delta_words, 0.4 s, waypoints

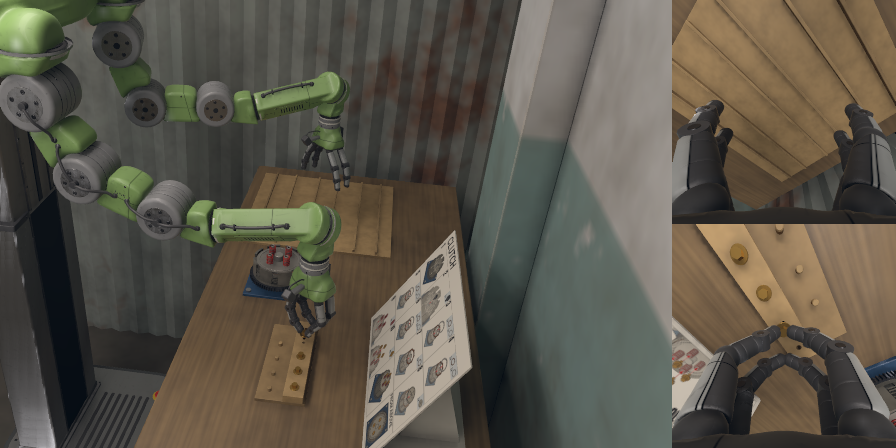R 14 923 1117, 0 100 0, -82 0 58, 5, tips 19 -10 147, 18 11 147, -18 6 145, -18 -5 146. L 35 853 1699, 0 100 0, -64 0 77, 126, tips 18 76 146, 18 -76 146, -18 -71 147, -18 72 147. Base. Camera 975, 4 51 86, 100 -8 0

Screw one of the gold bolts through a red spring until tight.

R left 18 up 27 away 33 ccw 22 close 5t500510496i500483493m500487494r500513494 L right 0t500500500i500499499m500500500r500500500 B500500500
